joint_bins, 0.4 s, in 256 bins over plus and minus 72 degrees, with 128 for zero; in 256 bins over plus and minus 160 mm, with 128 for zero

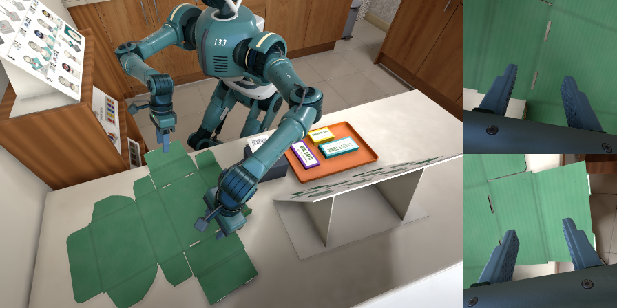R joints 91 -4 -81 77 -109 91 -83, 489 121 90, 32 8 -94, -27 -95 -17, 50. L joints 107 56 -110 56 -65 77 -17, 580 457 88, 24 -24 -94, -26 -95 17, 50. Torso joints 236. Base. Camera 727 688 717, -44 -45 -78, -67 74 -4

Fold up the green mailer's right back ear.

125 133 131 128 135 129 124 117 131 121 120 132 125 130 135 117 129 128 128 128
